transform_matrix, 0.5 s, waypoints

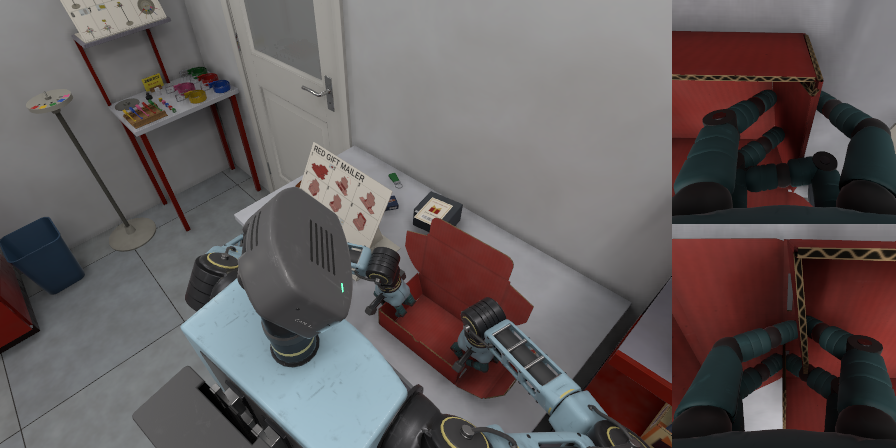R 429 -148 27, 14 -1 -99, 7 100 0, 0, tips 18 6 122, 19 19 131, -19 7 124, -19 -7 125. L 435 81 49, 25 -4 -97, 10 99 -1, 27, tips 19 29 132, 19 -14 135, -19 -6 130, -19 -19 83. Base. Camera -106 -263 991, 51 51 -70, 64 -76 -8
right matrix: -0.987 0.075 0.140 0.429 0.075 0.997 -0.007 -0.148 -0.140 0.004 -0.990 0.027; gripper: 0.000; thumb: 0.018 0.006 0.122; index: 0.019 0.019 0.131; middle: -0.019 0.007 0.124; ring: -0.019 -0.007 0.125
left matrix: -0.962 0.101 0.254 0.435 0.095 0.995 -0.036 0.081 -0.257 -0.010 -0.966 0.049; gripper: 0.027; thumb: 0.019 0.029 0.132; index: 0.019 -0.014 0.135; middle: -0.019 -0.006 0.130; ring: -0.019 -0.019 0.083
base: 0.000 0.000 0.000

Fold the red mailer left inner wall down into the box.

right matrix: -0.987 0.074 0.140 0.430 0.073 0.997 -0.013 -0.149 -0.141 -0.003 -0.990 0.023; thumb: 0.018 0.022 0.108; index: 0.019 -0.004 0.122; middle: -0.019 -0.005 0.118; ring: -0.019 0.006 0.119
left matrix: -0.966 0.101 0.238 0.435 0.096 0.995 -0.030 0.079 -0.240 -0.006 -0.971 0.051; gripper: 0.026; thumb: 0.019 0.028 0.131; middle: -0.019 -0.002 0.128; ring: -0.019 -0.021 0.085
base: 0.000 0.000 -0.001
